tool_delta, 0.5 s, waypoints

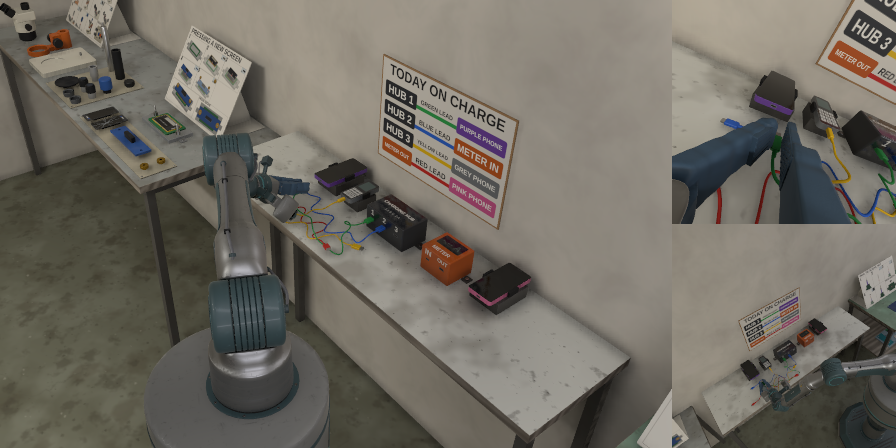R -78 1114 1680, 77 36 53, 60 -14 -79, 10. Base. Camera 2024, 1 59 80, 100 -1 0

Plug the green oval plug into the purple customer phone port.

R505482507501500500495 B500500500
